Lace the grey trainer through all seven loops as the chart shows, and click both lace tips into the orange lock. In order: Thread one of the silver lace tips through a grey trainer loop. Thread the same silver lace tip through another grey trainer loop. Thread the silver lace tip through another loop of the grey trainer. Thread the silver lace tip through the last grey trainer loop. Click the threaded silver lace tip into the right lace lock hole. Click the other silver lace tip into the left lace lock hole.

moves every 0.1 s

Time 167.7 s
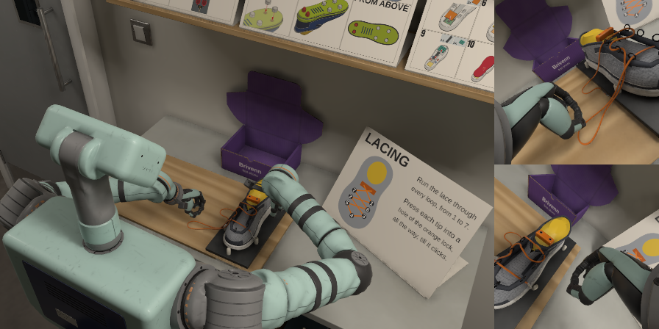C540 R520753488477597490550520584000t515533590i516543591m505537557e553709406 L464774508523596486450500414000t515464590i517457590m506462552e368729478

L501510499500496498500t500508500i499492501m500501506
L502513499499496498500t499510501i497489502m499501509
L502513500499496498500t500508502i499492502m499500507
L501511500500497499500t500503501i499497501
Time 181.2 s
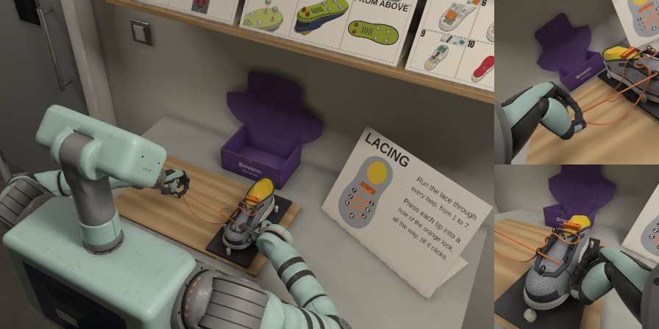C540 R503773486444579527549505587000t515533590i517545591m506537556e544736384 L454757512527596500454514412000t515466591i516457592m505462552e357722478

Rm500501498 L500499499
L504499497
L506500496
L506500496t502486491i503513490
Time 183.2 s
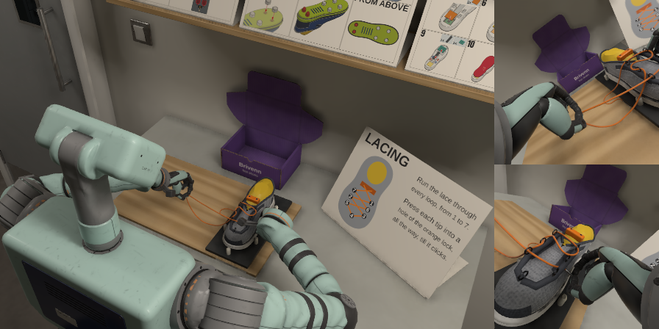C540 R509771492467592520534492594000t515533590i518545591m506538554e547729394 L457757511528596501454514412000t515466591i516457593m505462552e360724478

hold
hold
Rt502507497m500500499
hold
hold
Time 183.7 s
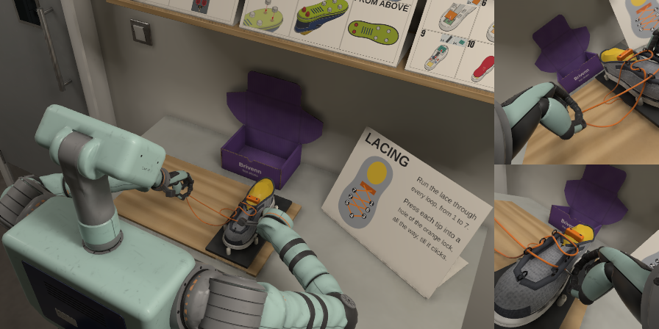C540 R509771492467592520534492594000t515533590i518545592m506538553e547729394 L457757511528596501454514412000t515466591i516457593m505462552e360724478

R499498499500499499500 L498499499
R498497500 L497498500
R497496500500500499500 L496497501
R497496500500499498500 L495497501
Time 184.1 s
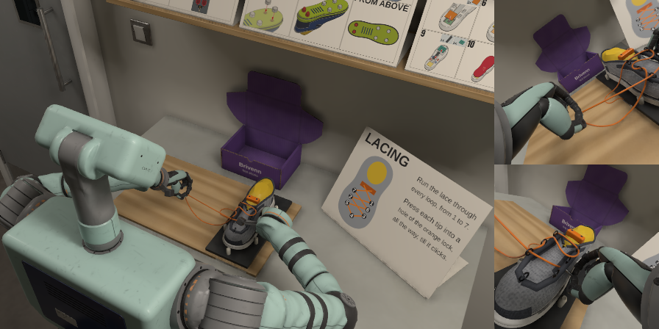C540 R508770492468593520533491594000t515533590i518545592m506537553e547729394 L455757512527596501454514412000t515466591i516457593m505462552e359723478

R496496501500499498500 L495498501
R496497501501499498500 L495498502
R497497501501499498500 L495497502
R497496500 L495497502t501491495i502509494
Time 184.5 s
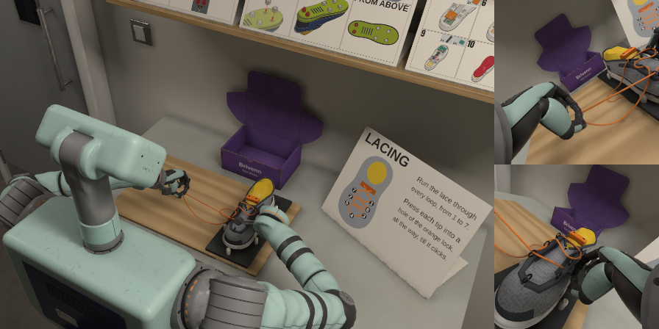C540 R507770493470593520532490594000t515533590i518545592m506537553e546729395 L454757512528596501454514412000t515466591i516457593m505462552e357722478

R497497500500500499500t503507496 L495498501t501490494i502510493
R497498500 L496498501t502488493i503511492
R498498500500499499500 Lt502487492i503513490
Lt502485491i503514489
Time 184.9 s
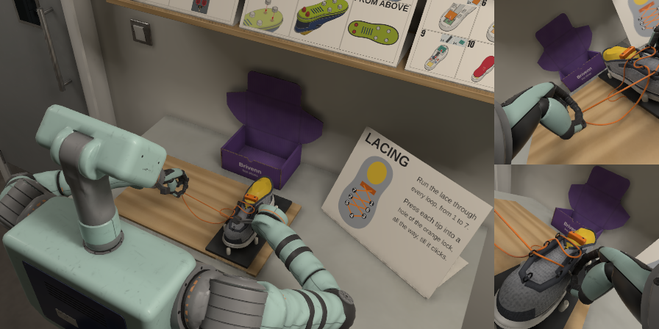C540 R507769493471594520531489595000t516533590i518545592m506537553e546729396 L453757513528596501454514412000t515466591i516457593m505462552e357722478

Lt502484489i504515487
L498498500
hold
hold
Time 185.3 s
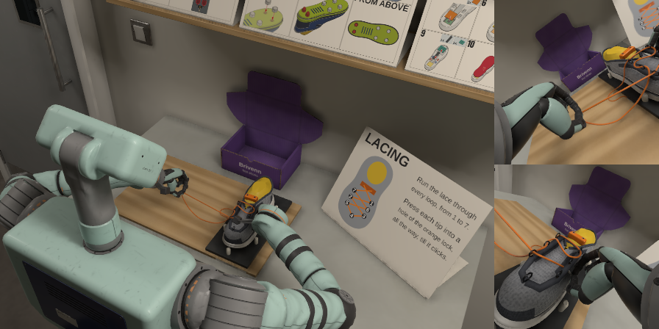C540 R507769493471594520530489595000t516533590i518545592m506537553e546728396 L453757513527596501454514412000t515466591i516457593m505462552e356722478

hold
hold
hold
hold
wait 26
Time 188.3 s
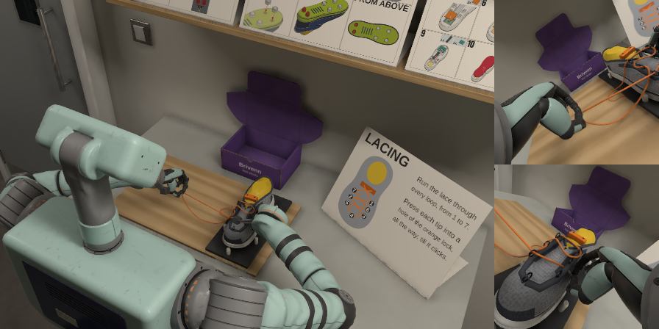C540 R507769493471594520530489595000t516533590i518545592m506537553e546728396 L453757513527596501454514412000t515466591i516457593m505462552e356722478

Rt502505497i499494496
Rt501502499i500498499
Rt500499500i500501500
Rt500499500
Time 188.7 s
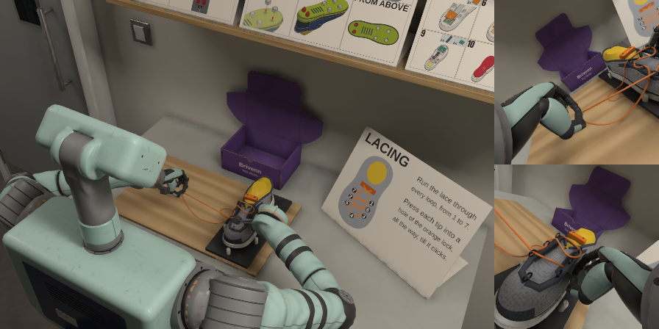C540 R507769493471594520530489595000t516533590i518545592m506537553e546728396 L453757513527596501454514412000t515466591i516457593m505462552e356722478

Rt500498500i501503500
Rt500497500i501503500
Rt500496500i501504500
Ri499503500m500499504
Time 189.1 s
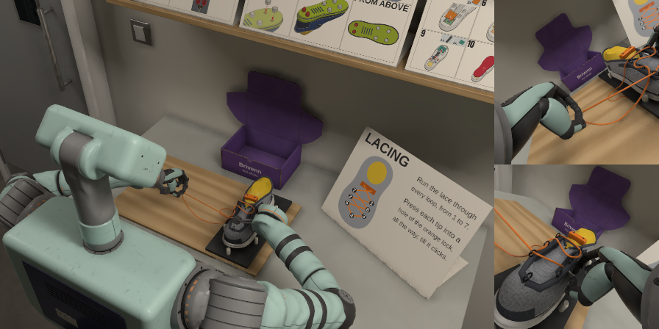C540 R507769493471594520530489595001t516529590i518549592m506537553e546728396 L453757513527596501454514412000t515466591i516457593m505462552e356722478

Rt499498500i498502500m500500505
Rm500500506
Rm500500505
R501496498i498500500m500500504
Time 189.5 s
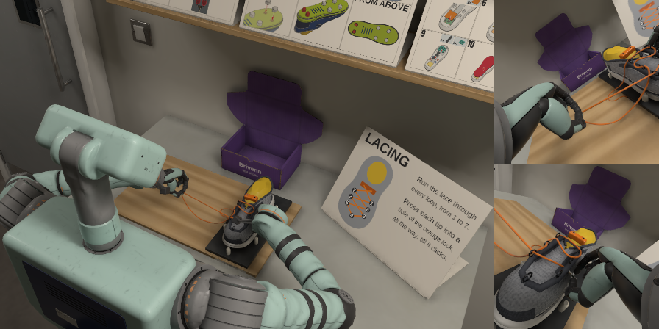C540 R507769493471594520530489595003t515528590i516550592m506537560e546728396 L453757513527596501454514412000t515466591i516457593m505462552e356722478

R502492497m500500503
R504489496
R505487496
R505488496e508492500
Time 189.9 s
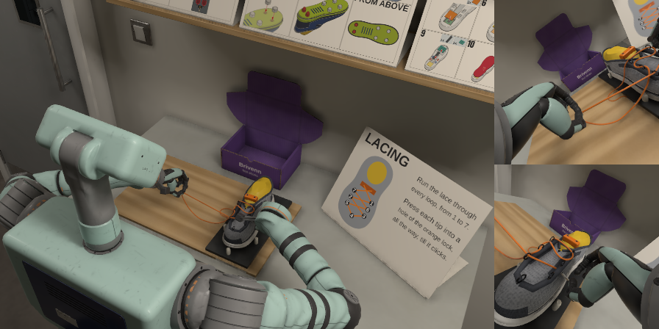C540 R509765492471594520531489595003t515528590i515551592m506537562e548727395 L453757513528596501454514412000t515466591i516457593m505462552e356722478

R503491497e507493500
R501495498
hold
R499498499
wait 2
L499498500
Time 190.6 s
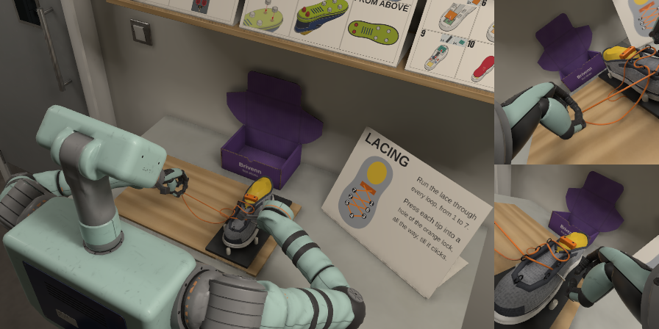C540 R510763491471594520530489595003t515528590i515551592m506537562e550725395 L453757513528596501454514412000t515466591i516457593m505462552e356722478

L501499499
L502499498
L502499498
L501499498
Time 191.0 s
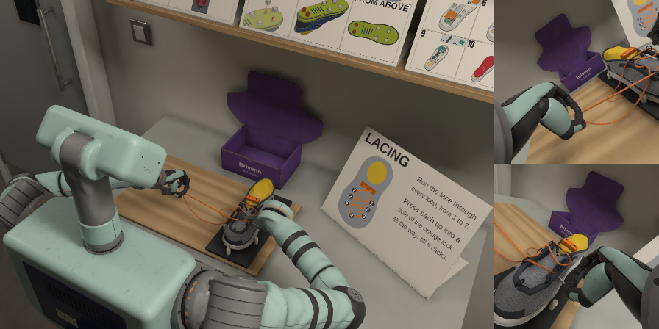C540 R510763491471594520530489595003t515528590i515551592m506537562e550725395 L454757512528596501454514412000t515466591i516457593m505462552e358723478

hold
L500499499t502488492i503512491
Lt501492495i502508494
L500498499
hold
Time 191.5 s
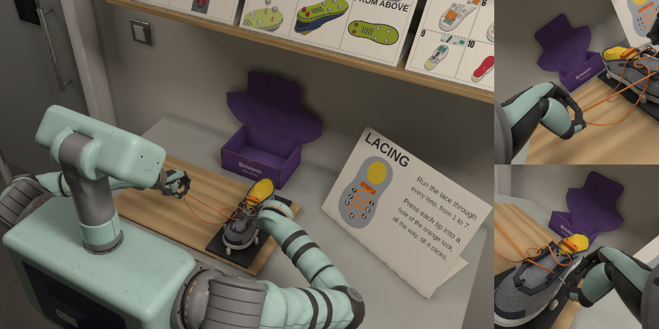C540 R510763492471594520530489595003t515528590i515551592m506537562e550725395 L454757512527596501454514412000t515466591i516457593m505462552e358723478

hold
R501499499500502505500t500499500i500502500
R502501498500504511500
R503502497500504515500
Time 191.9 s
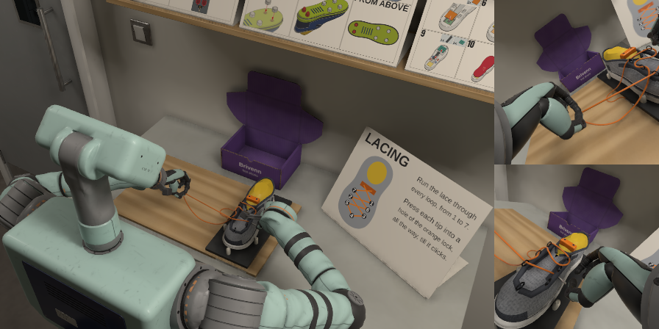C540 R510764491462590521535493593005t515527590i515552592m506537562e550725393 L454757512528596501454514412000t515466591i516457593m505462552e358723478

R504502497500505517500
R504503497500505518500
R504503498501505517500
R503502498501504513500
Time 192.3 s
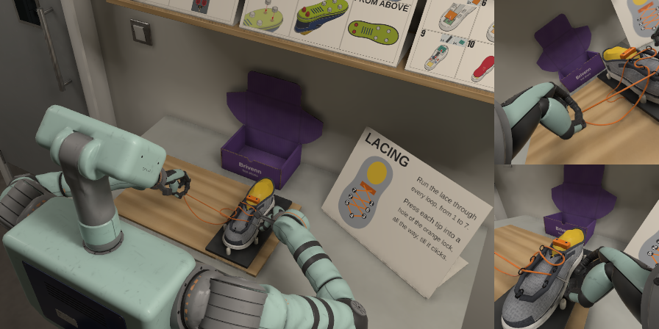C540 R511765491442578524542503591005t515527590i515552592m506537562e551727389 L454757512527596501454514412000t515466591i516457593m505462552e358723478

R502500498500502508500
R500499498500501504500
R499499499
hold
hold
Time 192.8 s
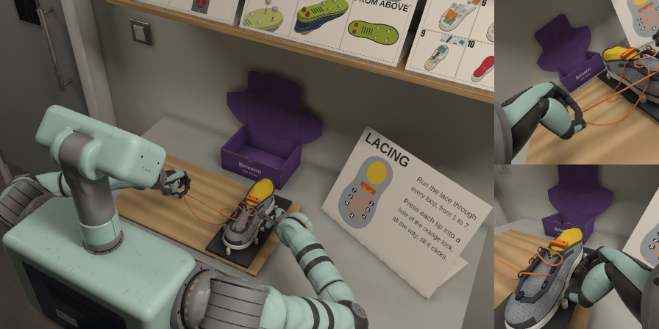C540 R511765491438574525543506590005t515527590i515552592m506537562e551728388 L454757512527596501454514412000t515466591i516457593m505462552e358723478

hold
R496502501499493500500t500502499i500499499
R493505504497487500500t500504498i500496498m500500499
R494506505496486500500t500501500i500499500m500500501
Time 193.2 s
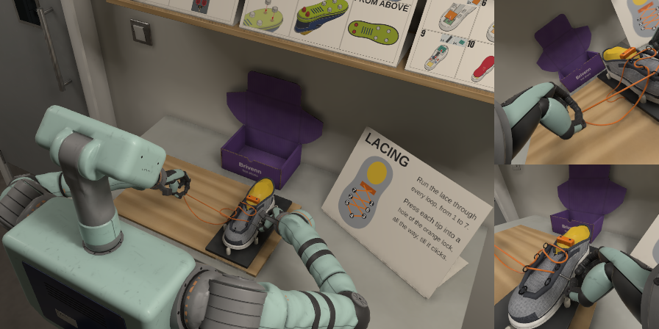C540 R509767492435575515532508594002t515529589i515550591m506537562e552724392 L454757512527596501454514412000t515466591i516457593m505462552e358723478

R494506505497488500500t500503499i500497499m500500499
R494505502t501505498i501496498m500500497
R494503500500498500500t500499501i500501501m500500501
R495502499m500500502
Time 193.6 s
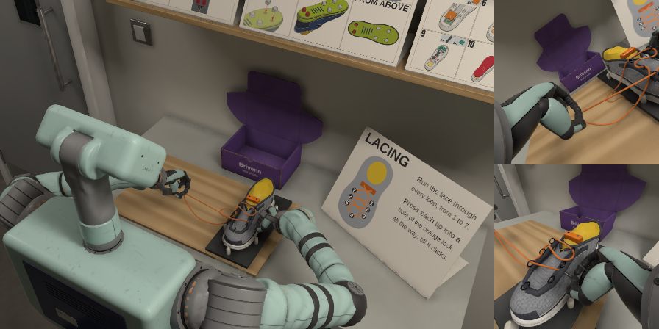C540 R507770493434575508523510597000t515531589i516549591m506537561e551723396 L454757512528596501454514412000t515466591i516457593m505462552e358723478

R497501499t499496502m500500502
hold
R499500499
Rt500503500i500497500
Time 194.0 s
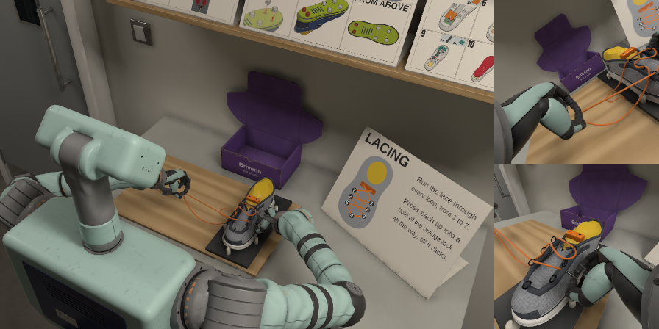C540 R506771493434575508523510597003t515528591i515551592m506537562e551723397 L454757512527596501454514412000t515466591i516457593m505462552e358723478

Rt500506500i500495500
hold
Rt500504500i501495500
Rt500498500
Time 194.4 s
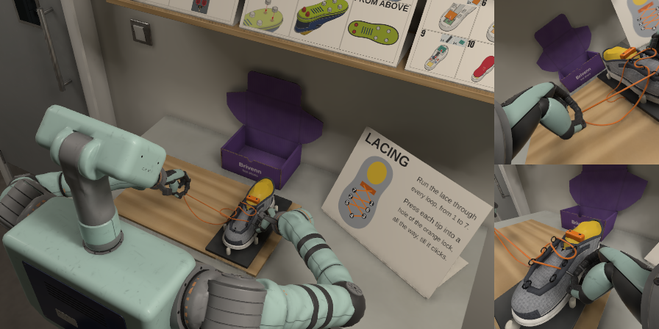C540 R506771493434575508523510597000t514533591i516546592m506537562e551723397 L454757512528596501454514412000t515466591i516457593m505462552e358723478

R500498499t501501498i501497498
Rt501504496i501496496m500500497
Rt501507496i501494496
hold
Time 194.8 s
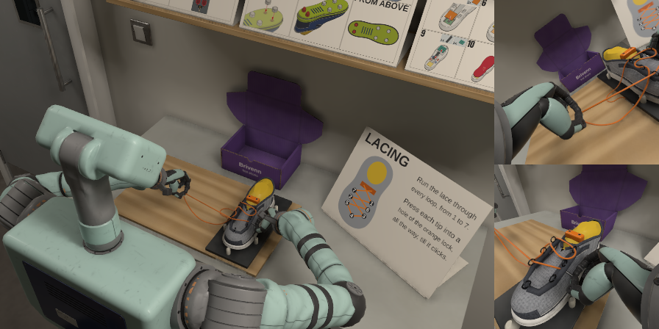C540 R507771493434575508523510597000t515533590i516545591m506537560e551723397 L454757512527596501454514412000t515466591i516457593m505462552e358723478

Rt501507497m500500497
hold
Rm500500497
Ri501494496m500500497
hold
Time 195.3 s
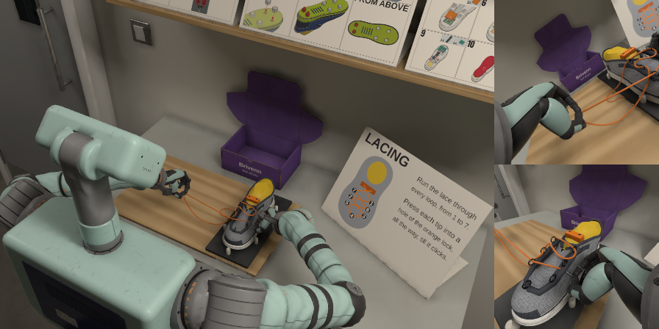C540 R507771493434575508523510597000t515533590i516545591m506537556e551723397 L454757512527596501454514412000t515466591i516457593m505462552e358723478

hold
Rm500500498 L502499498
L505500496
L508500495
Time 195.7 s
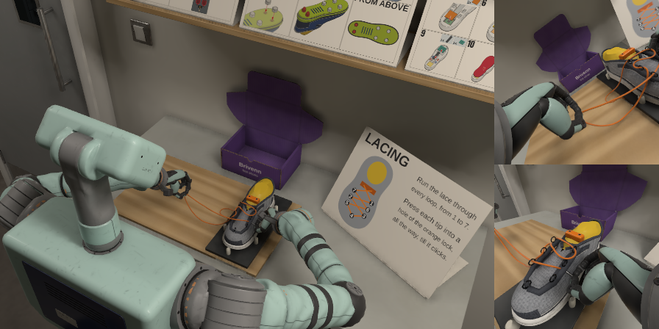C540 R506771493434575508523510597000t515533590i516545591m506537554e551723396 L455757511527596501454514412000t515466591i516457593m505462552e359724478

L508500494
R500499499 L506500495
R501500499 L505500496
R502501499
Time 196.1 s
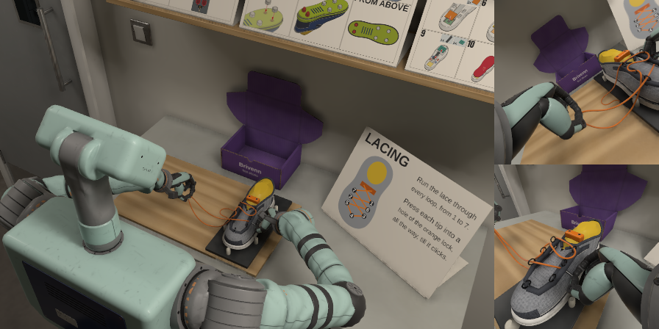C540 R507771493434575508523510597000t515533590i516545591m506537553e551723396 L459758510528596501454514412000t515466591i516457593m505462552e362726478

R503501499
R504499499498501499500
R504498500497503498500
R504497500497504498500
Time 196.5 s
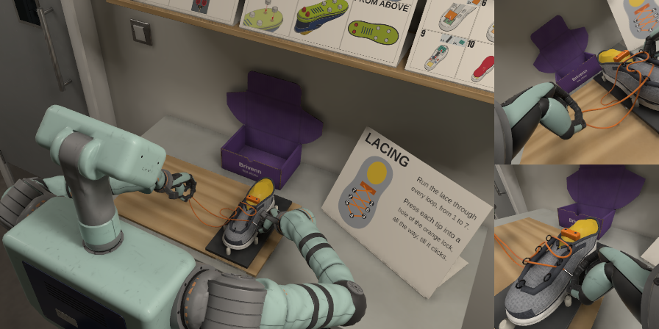C540 R509771493435576508526512596000t515533590i516545591m506537553e551722397 L459758510528596501454514412000t515466591i516457593m505462552e362726478

R504496501497504499500
R503495502497504499500
R502496502498504499500
R502497503498503500500
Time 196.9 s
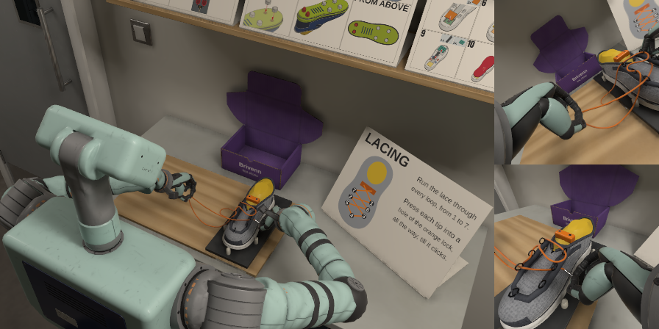C540 R510770494437577508532516594000t515533590i516545591m506537553e551721398 L459758510528596501454514412000t515466591i516457593m505462552e362726478

R502497503498503500500
R501498502
R500498501499501500500
R500498500499501500500
